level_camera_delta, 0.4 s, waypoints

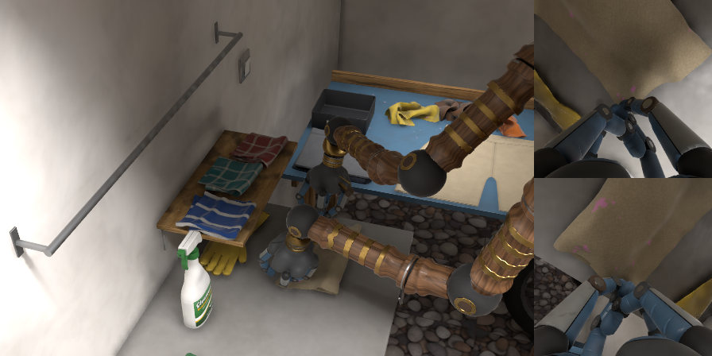R 144 1271 1537, -17 97 -18, -93 -10 35, 23, tips 0 -1 173, -25 0 113, 0 41 179, 14 0 153. L 37 1270 1285, -13 94 30, 94 21 -27, 26, tips 0 4 174, -25 0 113, 0 -42 179, 16 0 149. Base. Camera 2206, -1 59 81, 100 1 0

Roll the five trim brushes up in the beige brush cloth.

R500480500500500500499t500500500i499500500m500501500r502500499 L500480500500500500500t500499500i499500501m500500500r503500498 B500500500
